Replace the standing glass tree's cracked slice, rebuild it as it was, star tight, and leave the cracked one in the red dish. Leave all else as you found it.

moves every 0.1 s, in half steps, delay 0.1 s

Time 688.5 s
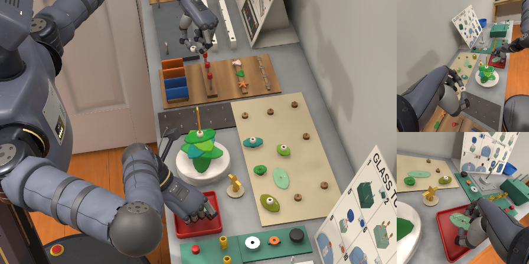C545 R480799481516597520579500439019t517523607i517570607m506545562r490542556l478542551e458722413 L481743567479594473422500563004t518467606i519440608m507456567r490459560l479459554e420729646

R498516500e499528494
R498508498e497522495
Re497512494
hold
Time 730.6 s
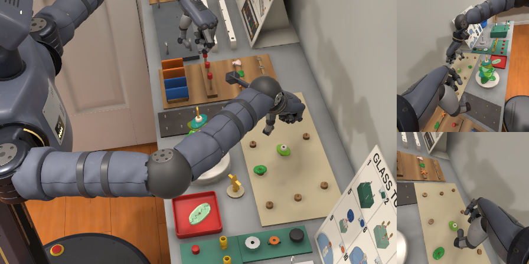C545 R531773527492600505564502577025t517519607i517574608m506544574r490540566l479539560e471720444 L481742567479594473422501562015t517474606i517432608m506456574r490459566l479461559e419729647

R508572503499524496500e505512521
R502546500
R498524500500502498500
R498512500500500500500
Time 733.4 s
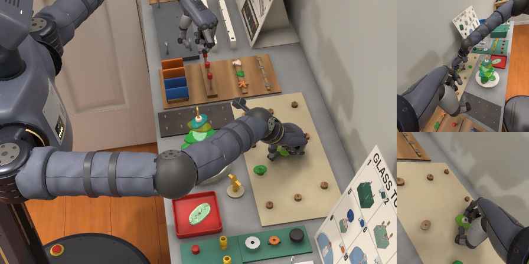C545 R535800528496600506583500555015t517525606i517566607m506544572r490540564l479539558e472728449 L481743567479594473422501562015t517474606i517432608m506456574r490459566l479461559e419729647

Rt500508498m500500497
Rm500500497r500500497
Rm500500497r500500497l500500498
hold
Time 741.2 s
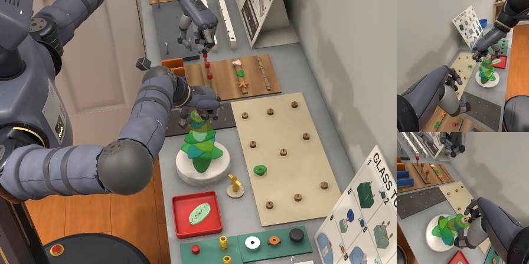C545 R483760521497600506582499557023t517520607i516574608m506544570r490540562l479539556e456695425 L481742567479594473422501562015t517474606i517432608m506456574r490459566l479461559e419729647

R500458500m500500501r500500502l500500502
R500438500
R506436499500496500500e483476494
R517454494500486500500r500500501
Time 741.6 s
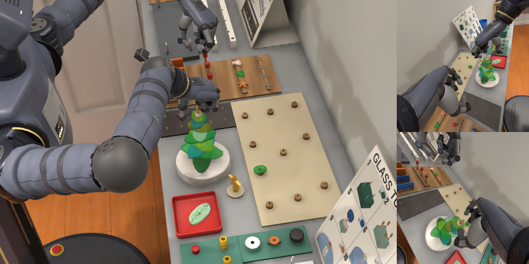C545 R483753521497600506582499557023t517520607i516574608m506544574r490540565l478539559e454692424 L481743567479594473422501562015t517474606i517432608m506456574r490459566l479461559e419729647

R536480491500470500500
R560506486500452502500
R579526483500438502500e540600487
R590552480500432500500e552640501
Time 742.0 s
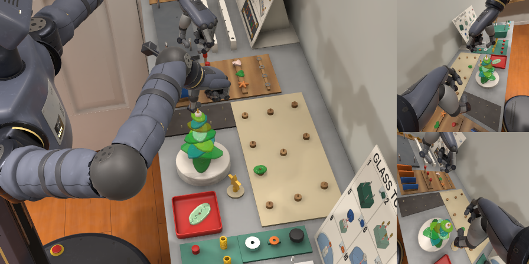C545 R491746520495600505567500574023t517520607i516574608m506544574r490540566l478540559e455697421 L481742567480594473422501562015t517474606i517432608m506456574r490459566l479461559e419729647

R594578477500430498500e551652523
R586598478500428498500e544632548
R571612482500426498500e535598565
R552618489500434498500
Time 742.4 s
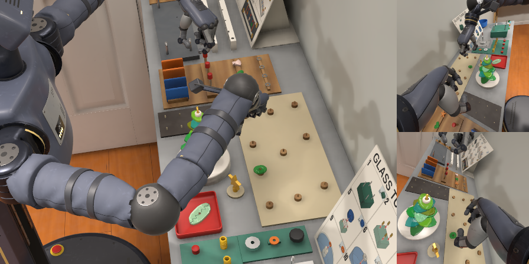C545 R510761515493600502521500598023t517520607i516574608m506544574r490540566l478540559e466726427 L481743567479594473422501562015t517474606i517432608m506456574r490459566l479461559e420729647

R537616493500444498500
R521600495500462498500
R508578497500480498500
R503548496
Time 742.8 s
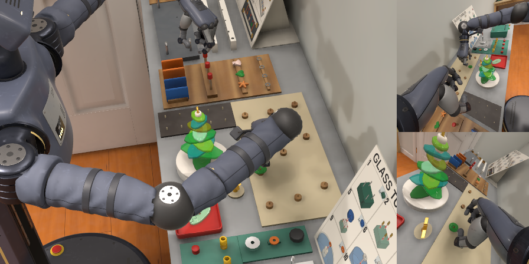C545 R518784513492600499482499598023t517520607i516574608m506544574r490540566l478540559e470741441 L481743567479594473422501562015t517474606i517432608m506456574r490459566l479461559e420729646

R500522498498498498500
R500508500
R500504502
R500502500
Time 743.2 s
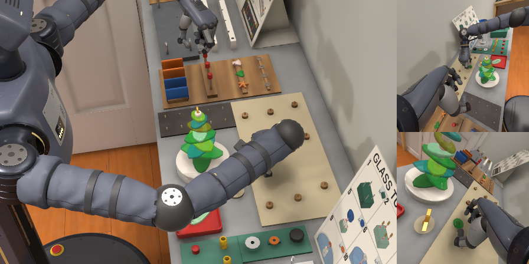C545 R519793513493600499476500597023t517520607i516574608m506544574r490540566l478540559e470745443 L481742567479594473422501562015t517474606i517432608m506456574r490459566l479461559e420729646

hold
hold
hold
hold
R502510500e500498502
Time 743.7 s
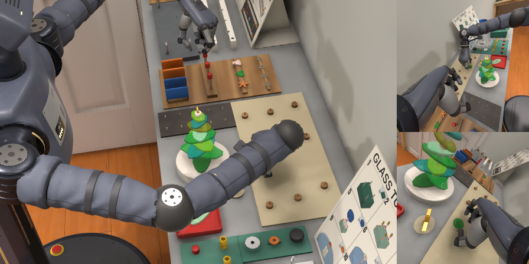C545 R519793513493600499476500597023t517520607i516574608m506544574r490540566l478540559e470745443 L481742567479594473422501562015t517474606i517432608m506456574r490459566l479461559e420729646

R502522500e499502504
R500526500
R498526500
R500518500
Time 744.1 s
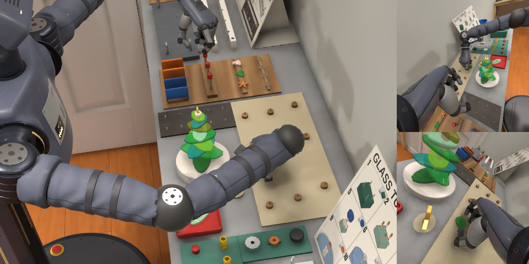C545 R519797513493600499476500597023t517520607i516574608m506544574r490540566l478540559e470746443 L481742567479594473422501562015t517474606i517432608m506456574r490459566l479461559e419729647

R500508500500502500500
R500504500
hold
hold
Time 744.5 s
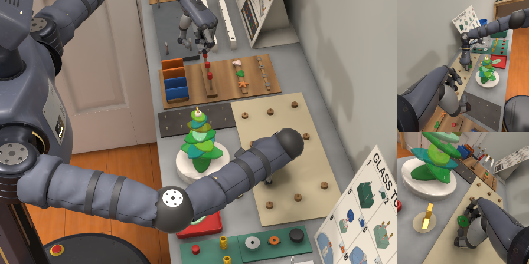C545 R519800513493600499477500597023t517520607i516574608m506544574r490540566l478540559e470747443 L481743567479594473422501562015t517474606i517432608m506456574r490459566l479461559e419729647

hold
R500498498t501509500i501492500
Rt501512500i502488500
Ri501488500
Rt500505500i500498500
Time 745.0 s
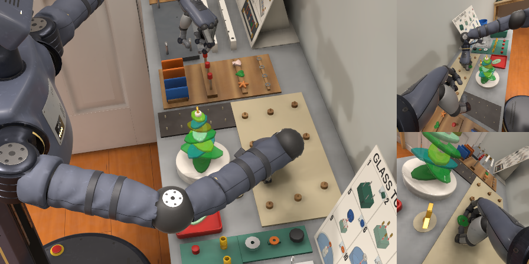C545 R519800513493600499477500597012t518528607i518566608m506544574r490540566l478540559e470747443 L481742567479594473422501562015t517474606i517432608m506456574r490459566l479461559e419729647

Rt499497498i500498498r500500499
Rt500501497i501494496m500500497r500500497l501500498
Rt500504496i502491495
Ri501493497m500500497r500500497l501500497
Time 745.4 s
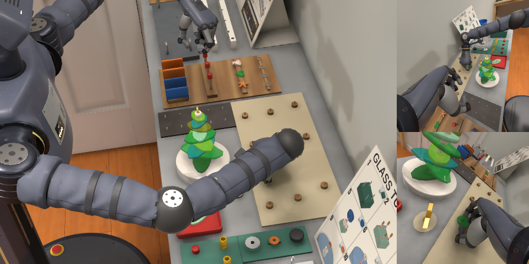C545 R519800512493600499477500597012t517527606i518564607m506544572r490540564l479540558e470747443 L481743567479594473422501562015t517474606i517432608m506456574r490459566l479461559e419729647

Rt501508497i502491497m500500497r500500497
Rt501508498m500500497r500500497l500500498
Rm500500497r500500497l500500498
Ri501490496m500500497r500500497l500500498
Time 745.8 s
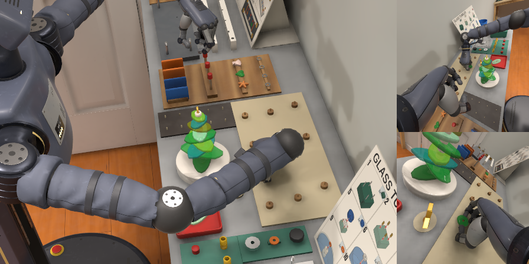C545 R519800513493600499477500597011t518528606i518564607m506544569r490540561l479540555e470747443 L481742567479594473422501562015t517474606i517432608m506456574r490459566l479461559e419729647

hold
R498496500m500500497r500501497l500501498
R498492500
R500488500
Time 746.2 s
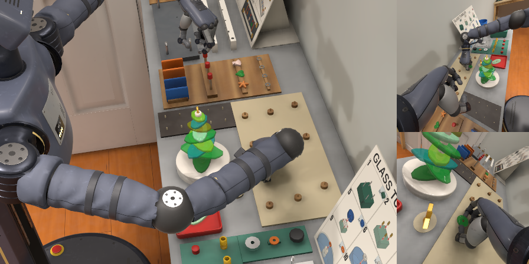C545 R519800513493600499477500597011t518528607i518564607m507544565r490540558l479540553e469747443 L481743567479594473422501562015t517474606i517432608m506456574r490459566l479461559e419729647

R500482500m500501498r499501499l500501498
R500478500
R500476500
R500472500r500502499
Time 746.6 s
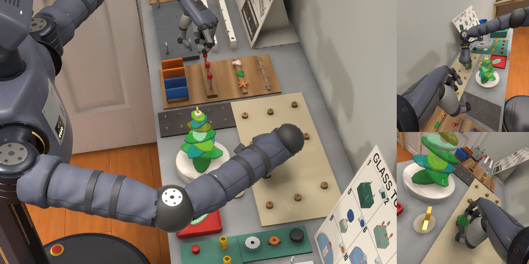C545 R519796513493600499477500597011t518528607i518564607m507545563r490541557l478541551e470746443 L481742567479594473422501562015t517474606i517432608m506456574r490459566l479461559e419729647

R500466500
R498454500
R496438501500498500500
R488418502e505454493
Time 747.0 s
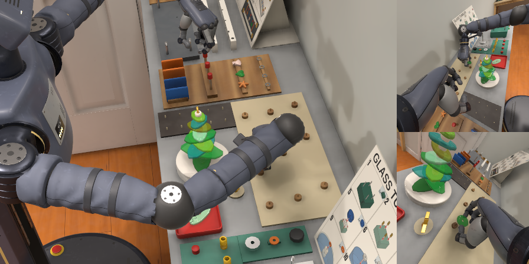C545 R519789513493600499477500597011t518528607i518564607m507545563r490543556l478541551e470742442 L481743567479594473422501562015t517474606i517432608m506456574r490459566l479461559e419729647

R475398507500498500500
R456386510500496500500
R439388516
R422398522500496502500e493454479
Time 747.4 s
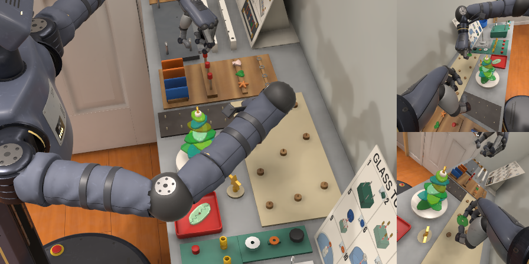C545 R512764514494600498474500597011t518528607i518564607m507545563r490543556l478541551e470732439 L481742567479594473422501562015t517474606i517432608m506456574r490459566l479461559e420729646

R408412526500496502500e489456474
R404434525e491464479
R410460524500498502500e492480483
R427486518e494496485
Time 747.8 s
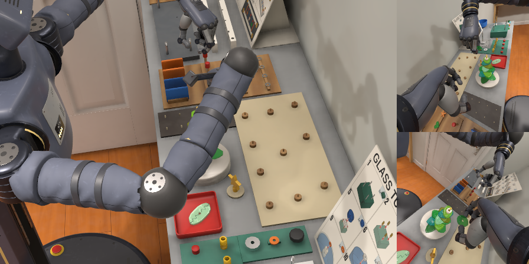C545 R492747520494600498472500596011t518528607i518564607m507545563r490543556l478541551e468723434 L481743567479594473422501562015t517474606i517432608m506456574r490459566l479461559e419729647

R454508512502498500500e497506490
R477520507e499510494
R492520503
R498516500500500502500
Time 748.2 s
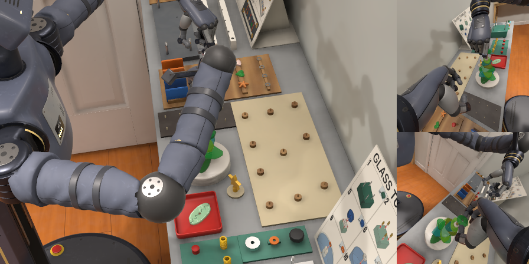C545 R483749522494600498471500596011t518528607i518564607m507545563r490543556l478541551e467723431 L481743567479594473422501562015t517474606i517432608m506456574r490459566l479461559e419729647

R500510500
hold
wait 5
R502500500
hold
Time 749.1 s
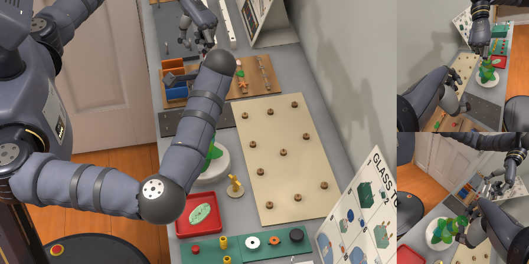C545 R483750522493600498471500596011t518528607i518564607m507545563r490543556l478541551e467724431 L481742567479594473422501562015t517474606i517432608m506456574r490459566l479461559e420729647

R502502500
R500506500
R500506500
R500506498
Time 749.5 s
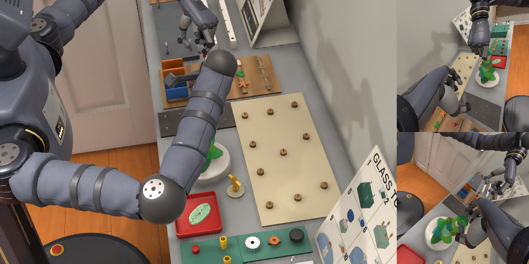C545 R483751522493600498471500596011t518528607i518564607m507545563r490543556l478541551e467724431 L481742567479594473422501562015t517474606i517432608m506456574r490459566l479461559e420729647

R500508500
R500508500
R500508500
R500510500
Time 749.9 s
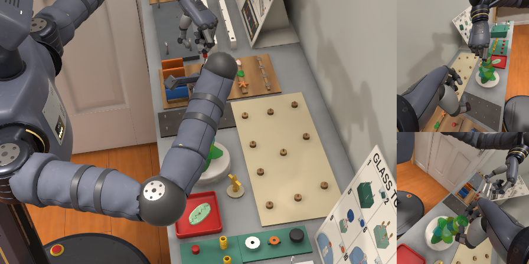C545 R483753522493600498471500596011t518528607i518564607m507545563r490543556l478541551e467725431 L481742567479594473422501562015t517474606i517432608m506456574r490459566l479461559e420729647

R498510500
R498510498
R500508498
R500506500
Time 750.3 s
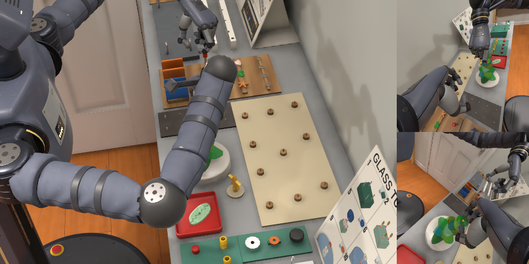C545 R483755522493600498471500596011t518528607i518564607m507545563r490543556l478541551e467727431 L481742567479594473422501562015t517474606i517432608m506456574r490459566l479461559e420729647

R500504500
hold
hold
Rt500506498i501493497
Rt500502499i500497499
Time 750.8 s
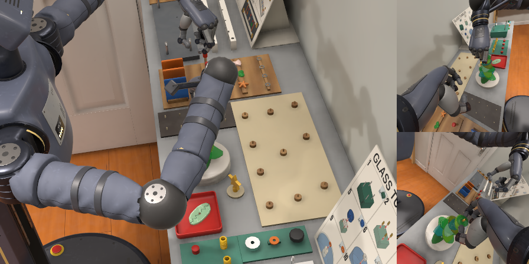C545 R483756522493600498471500596011t518528607i518564607m507545563r490543556l478541551e467727431 L481742567479594473422501562015t517474606i517432608m506456574r490459566l479461559e420729647

Rt500499500i500501500
Rt500498500i500502500
Rt500496500i500503500
Rt499495500i499503499
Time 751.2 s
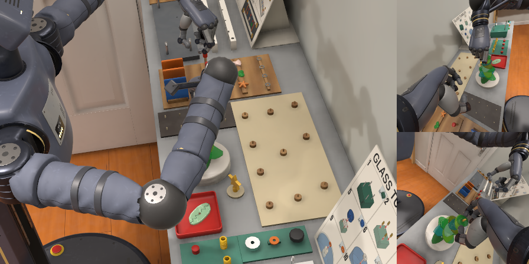C545 R483756522493600498471500596014t518527607i517567608m507545563r490543556l478541551e467727431 L481742567479594473422501562015t517474606i517432608m506456574r490459566l479461559e420729647

Rt499494500i499506500m500499505r500498504l500499504
Rt499497500i499504500m500498507r500499504l500499503
Rm500498508r500498507l501498506
Rm500500506l500499503
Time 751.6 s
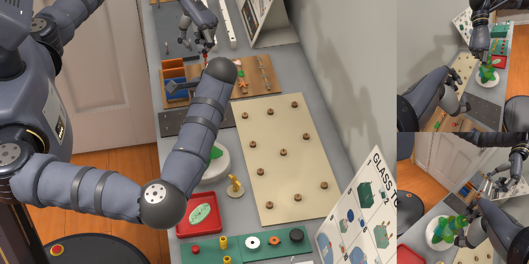C545 R483756522493600498471500596021t517521607i517572608m507543568r490542559l478540554e467727431 L481742567479594473422501562015t517474606i517432608m506456574r490459566l479461559e420729647

Rm500501504r500500504
R500490500m500501503r500500502l500500502
R500478500r500500502
R498462500
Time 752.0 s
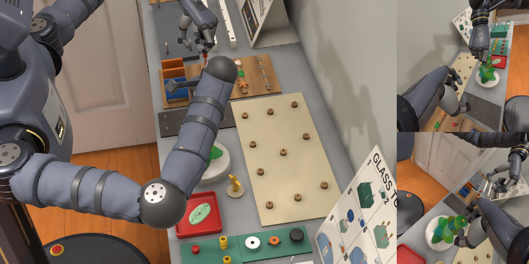C545 R483754522493600498471500596021t517521607i517572608m507544574r490541564l478539557e467727431 L481743567479594473422501562015t517474606i517432608m506456574r490459566l479461559e420729647

R498452500r500500502l501500502
R500458500e501472508
R500472500
R500484500
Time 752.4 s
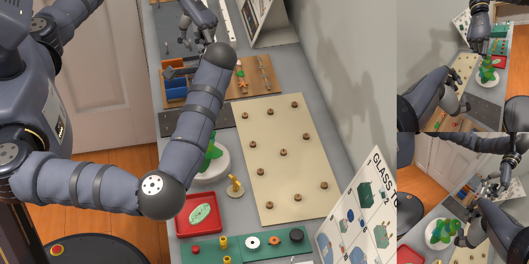C545 R483746522493600498471500596021t517521607i517572608m507544574r490541566l479539559e467722432 L481742567479594473422501562015t517474606i517432608m506456574r490459566l479461559e419729647

R500492500r500499500
R500496500
hold
hold
hold
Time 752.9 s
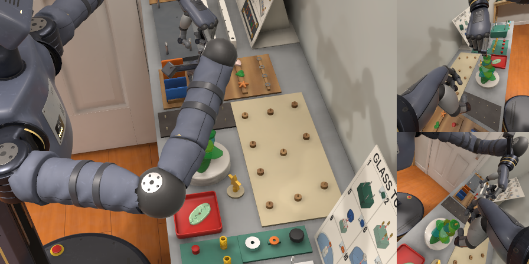C545 R483744522493600498471500596021t517521607i517572608m507544574r490540566l479539559e467721432 L481742567479594473422501562015t517474606i517432608m506456574r490459566l479461559e419729647

Rt500498504i500504506m499500505
Rt501490513i501514515m499505523
Rt500478517i503526516m498528544
Rt500471512i504528509m499552544
Rt499476504i505516503m498553527
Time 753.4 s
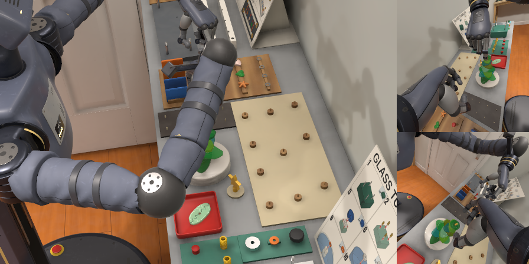C545 R483744522493600498471500596041t517512619i517587622m505548598r490540566l479539559e467721432 L481742567479594473422501562015t517474606i517432608m506456574r490459566l479461559e419729647

Rt498487499i505505500m503535507
Ri504502500m502518500
hold
hold
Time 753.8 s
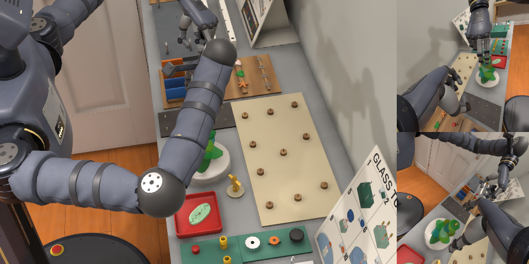C545 R483744522493600498471500596096t515488623i524605625m506604625r490540566l479539559e467721432 L481742567479594473422501562015t517474606i517432608m506456574r490459566l479461559e419729647

R508496489500512498500t500509501i500492501m500493500 L511504506500502500500t501495500i501505500
R517496476500530498500t500516501i500486501m500488500 L525512509500506502500
R537512455501556496500t500515501i500486500m500488500 L542528502498512502500i500505500
R551534436501578494500t500512500i500489500m500488500e455496413 L558542492498516502500t500498500i500505500
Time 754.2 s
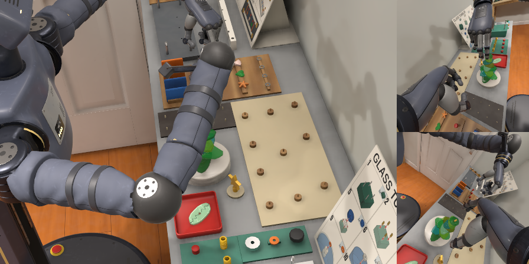C545 R485743520494600499482500598087t515496624i524597626m506599625r490540566l479539560e466720429 L484744568478594473423500564010t517471606i518436608m506456574r490459566l479461559e421730646

R559560425501586494500t500513500i500488500m500488500 L563558470497516504500t500499500i500505500
R559586425499586496500t500514500i500487500m500488500 L557568449497516504500t500498500
R547606440499578496500t500512500i500488500m500488500 L547576434498518502500t500497500
R532614458497566495500t500510500i500488500m500488500 L538578427498518502500t500496500
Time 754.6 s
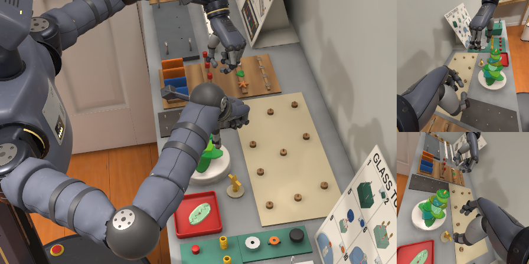C545 R499759503498600501549500587051t515515625i524580625m506583625r490540566l479539560e456722411 L497758560472592475433500574004t518468607i518441608m506456574r490459566l479461559e433735638

R517602478496544497500t500509500i500488500m500488500e493528489 L527576421496516501500t500499499i500503499e550532448
R507580491498524498500t500509500i500488500m500488500e499524496 L515576419495516503500t500499500i500500499
R502550498t500509500i500494500m500490500 L505578422498514502500t500499499i500503499
R500526500t500503500i500496500m500495500 L496578427500512502500t500499500i500499500
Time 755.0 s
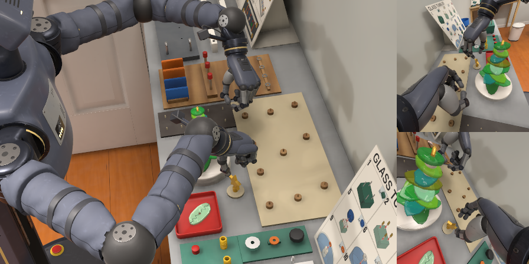C545 R502779499500600500572500569026t515526625i524565626m506568625r490540566l479539560e454728407 L502775543466591476443500582001t518466606i518442607m506456574r490459566l479461559e445743626

R500510502t500504500m500497500 L484568443500508500500
R498504502t500504499i499496499m500498499r500500499 L477556461498504500500
Rt500502500i500499500m500499500 L477540477
L480530485
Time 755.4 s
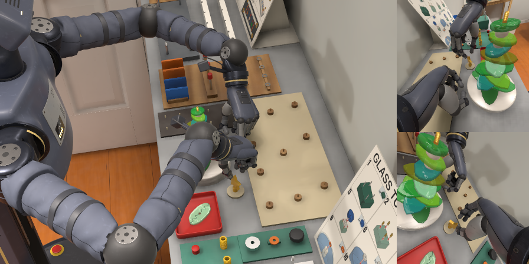C545 R502781499500600500572500569016t515531624i524562625m506563625r490540566l479539559e454729408 L499789532464591478448500585001t518465606i518441608m506456574r490459566l479461559e448751619

R500500500500502500500 L483522490e495504503
L485518492
L491512495
R500500500 L494508497
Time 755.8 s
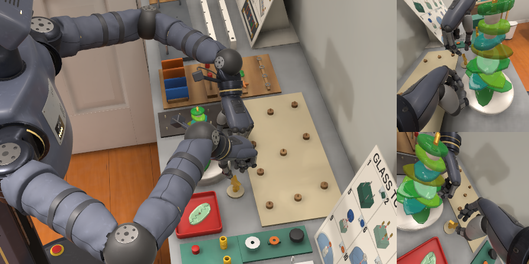C545 R502781499500600500573500569017t515531625i524562626m506563625r490540566l479539559e454729408 L495794529464591478448500585001t518465606i518441608m506456574r490459566l479461559e447753619

hold
hold
L500500500
L500506500
L500512500
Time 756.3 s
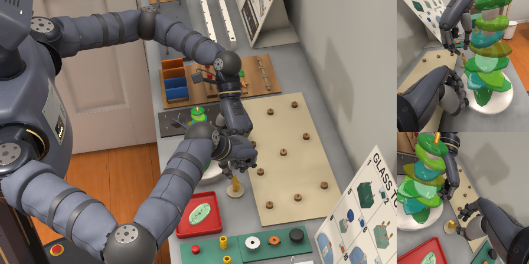C545 R503781499500600500573500569017t515531625i524562626m506563625r490540566l479539559e454729408 L495795529464591478448500585001t518465606i518441608m506456574r490459566l479461559e447754619

L500512500
L500512500502500500500
L500514500t499500501
Li499500501
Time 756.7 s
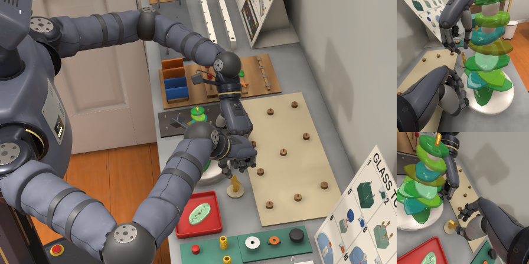C545 R502781499500600500573500569017t515531625i524562626m506563625r490540566l479539559e454729408 L495795529465591478448501585001t518465605i519442607m506456574r490459566l479461559e447754619

L500516502t500499500i500501500
Lt500497499i500503499m500500498r500500498l500500498
Lt500495498i500504498m500500497r500500497l501500497
Lt500495499m500500497
Lm500500497r500500497l501499497
Lm500500497r500500497
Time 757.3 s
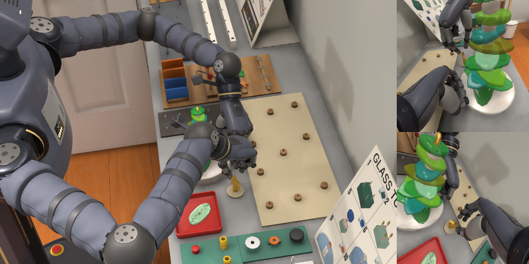C545 R502781499500600500573500569017t515531625i524562626m506563625r490540566l479539559e454729408 L495796529465591478448501585000t519462604i519444605m506456571r490460563l479461557e447754619

R502504500 Lt499499501i500501501m500500497l500500498
R502514500 L500514500i500500501m500500497r500500497l500500498
R502528500 Lt499500502i500499502m500500497
R502536500 L498516500t499501502r500499498l500499499
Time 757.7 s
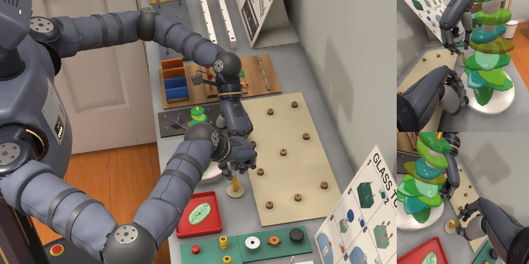C545 R502783499500600500573500569017t515531625i524562626m506563625r490540566l479539559e454730408 L495796529465591478448501585000t519462604i519445605m506456567r490460560l479460554e447754619

R502538498 Li499498502m501500500r500499500l500499501
R502526498 L498516500t498502502i499497502m500500502r500499502l500500502
R502512498 Lm500500503r500500503
R502504500 Lm500500503l500501502
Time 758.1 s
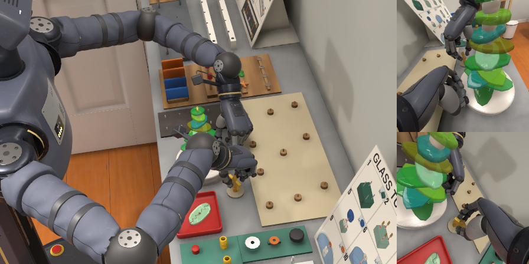C545 R502790499500600500573500569017t515531625i524562626m506563625r490540566l479539559e454733408 L495796529465591478448501585000t519462604i519445605m507456567r490459560l478460555e447754619

Lm500500503r500501502l501501502
Lm500500503r500501502
Ll500500502
Lr500500502
Lt498503502m500500501l500500501
R504502501
Li499497503m500500501
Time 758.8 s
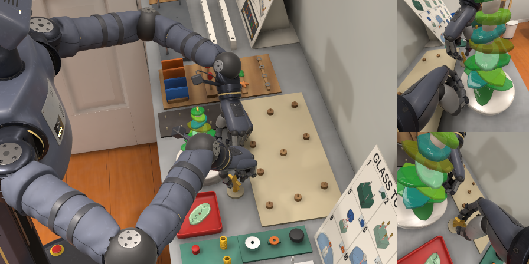C545 R502790499500600500573500569017t515531625i524562626m506563625r490540566l479539559e454734408 L495796529465591478448501585000t519462604i519445605m507457571r491460564l478461558e447754619

hold
hold
Rt500505500i500494500m500495500
hold
Rt500505500i500494500m500495500
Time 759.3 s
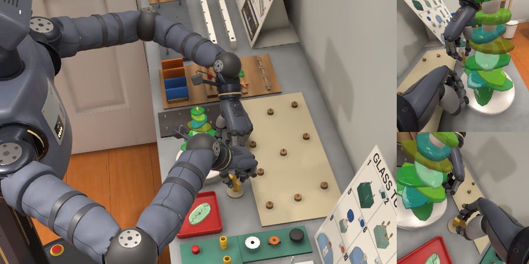C545 R502790499500600500573500569016t515531625i524561626m506563625r490540566l479539559e454734408 L495796529465591478448501585000t519462604i519446605m507457572r491460564l479461558e447754619

Rt500505500i500494500m500495500
Rt500505500i500499500m500495500
Rt500500499m500495500
Rt500505498i499495498m500498499
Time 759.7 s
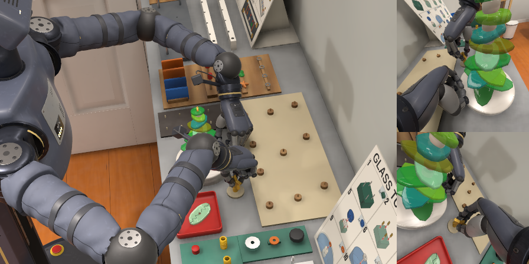C545 R503790499500600500573500569005t515536625i525556626m506556626r490540566l479539559e454734408 L495796529465591478447501585000t519462604i519446605m507457572r491460564l479461558e447754619

Rt501512496i498491497m500496497r500501498l500500498
Rt502519493i498489496m500495496r500500497
Rt502520493m500493496l501500497
R502498500r500500497
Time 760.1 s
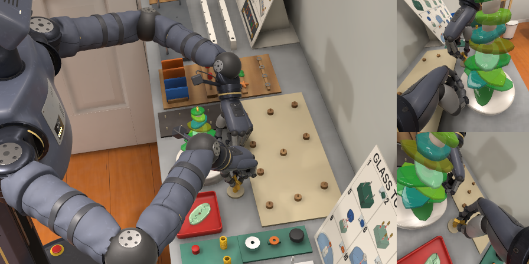C545 R503790499500600500573500569003t515537624i525554625m506556625r490540564l479539558e454734408 L495796529465591478447501585000t519462604i519446605m507457572r491460564l479461558e447754619

R502494500t502518494i497491497m499492496r500500497l501501498
R502488500l500500498
R502486498t503518494r500500497l500500498
R502482498
